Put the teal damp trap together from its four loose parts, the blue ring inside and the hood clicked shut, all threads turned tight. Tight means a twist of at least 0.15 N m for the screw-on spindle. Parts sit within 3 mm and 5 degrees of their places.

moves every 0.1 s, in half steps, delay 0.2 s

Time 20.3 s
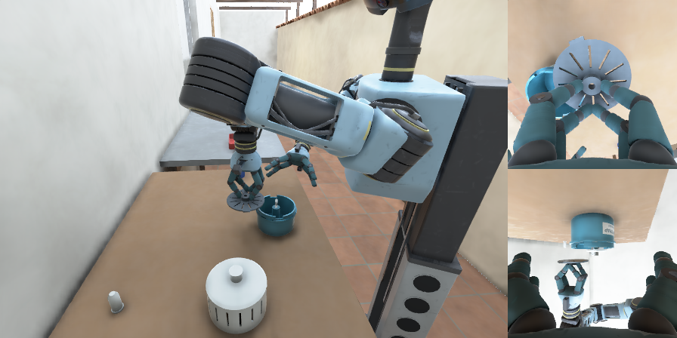C526 R532601441460541418590500456112t519415620i519584620m481584620r481416620e611539520 L496595408501600500404501527019t519517631i519482631m481494627r481505627e490509338

L573502521
L583502526500498500500
L587506528
L583510526i500527487
L566512519
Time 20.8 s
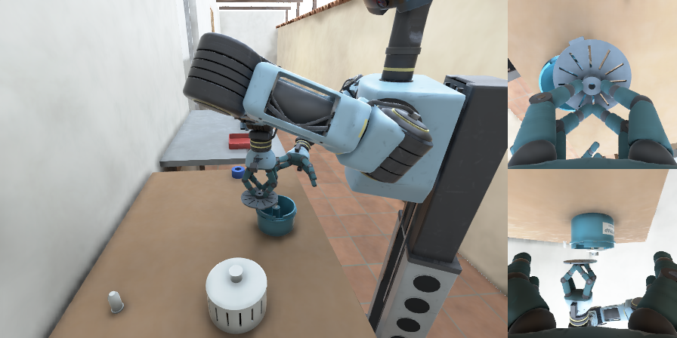C526 R532601441460541418590500456112t519415620i519584620m481584620r481416620e611539520 L508595413500600500404500527019t519517631i519482631m481494627r481505627e490508344

L545514511
L525514504
L510512500e502500513
L503512498
L500512497
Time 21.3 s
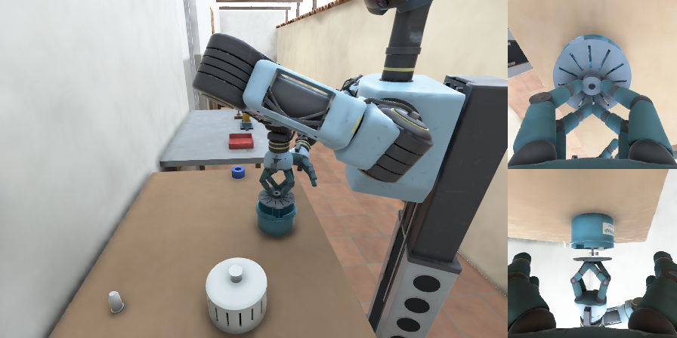C526 R532601441460541418590500456112t519415620i519584620m481584620r481416620e611539520 L519598416501600500404501526019t519517631i519482631m481494627r481505627e491507354

L502516499
L500516497
L500512497
hold
hold
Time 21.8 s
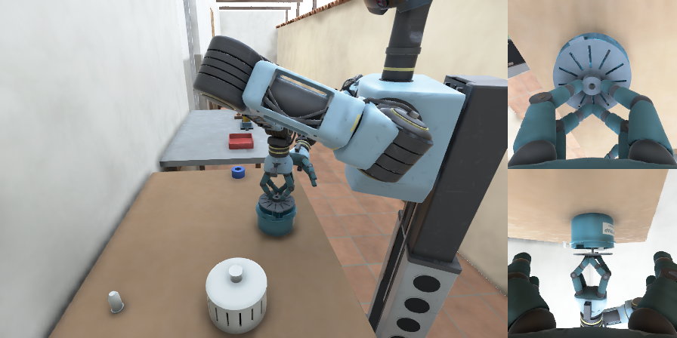C526 R532601441460541418590500456112t519415620i519584620m481584620r481416620e611539520 L519602416501600500404501526019t519517631i519482631m481494627r481505627e491508356

hold
L502504496
L502510496
L502516496
L500520497
L500520497
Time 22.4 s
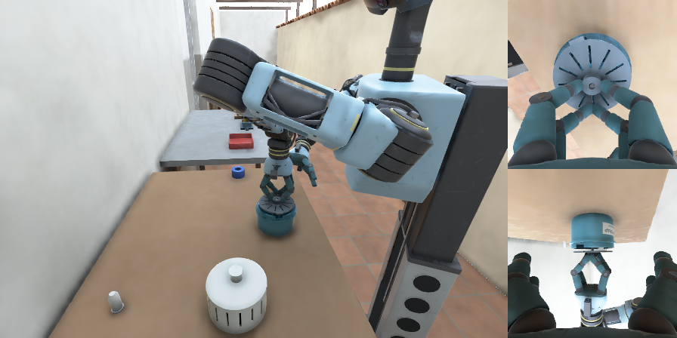C526 R532601441460541418590500456112t519415620i519584620m481584620r481416620e611539520 L520603416501600500404501526019t519517631i519482631m481494627r481505627e491509357

L500516497
L500510497501500502500
hold
hold
hold
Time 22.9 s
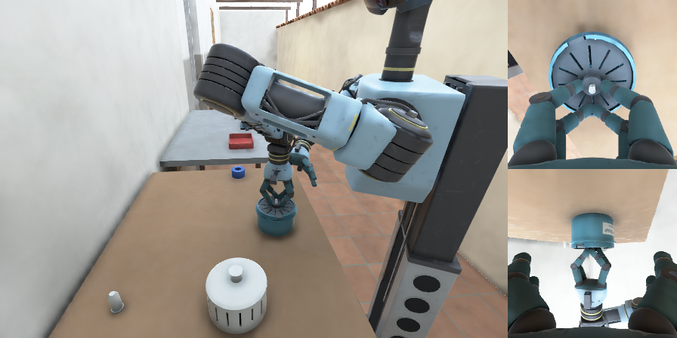C526 R532601441460541418590500456112t519415620i519584620m481584620r481416620e611539520 L519607416501600500404501527019t519517631i519482631m481494627r481505627e490511358

R493508480 L502500499t500491497i500514495m500507497r500493497
R484516462 L502498499t500499500i500500501m500501500r500501500
R473524440 L502496499t500502500i500498500m500498500r500502500
R468530429 L499490496t500504500i500496500m500496500r500504500
R466534423 L494470492500502500500t500511500i500490500m500485502r500514502
